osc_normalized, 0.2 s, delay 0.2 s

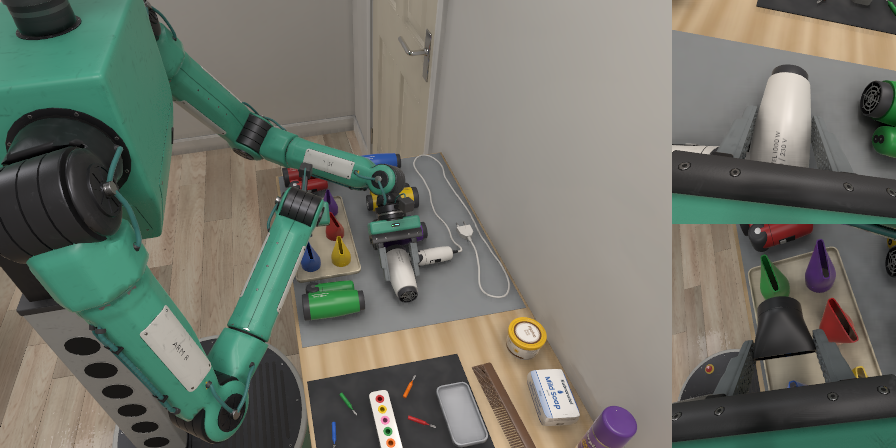R 357 120 89, 4 64 -77, 100 -7 -1, 58. L 549 -35 35, 0 -73 -68, -100 1 0, 55. Camera 330 -693 865, 9 71 -70, 98 -17 -5

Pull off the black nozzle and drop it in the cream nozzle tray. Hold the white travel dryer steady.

[0.006, 0.002, -0.102, 0.000, 0.000, 0.000, 0.11, 0.000, 0.000, 0.000, 0.000, 0.000, 0.000, 0.18]
